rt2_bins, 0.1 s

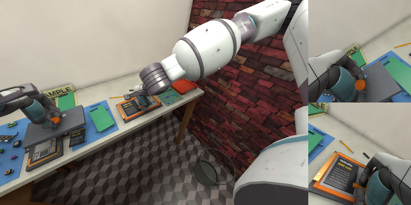R 611 -197 17, -1 0 -100, 99 -14 0, 4, tips 24 40 134, 26 75 136, 9 54 90. L 629 143 118, 2 -3 -100, -100 0 -2, 28, tips 21 -35 154, 34 -82 154, 9 -83 154. Base. Camera 248 -43 427, 60 -38 -70, -53 -85 0

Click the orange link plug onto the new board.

0 128 127 130 128 128 128 246 128 128 128 128 128 128 128 128 128 128 128 128 128 128 128 228 128 128 128 128 128 128 128 128 127 128 128 128
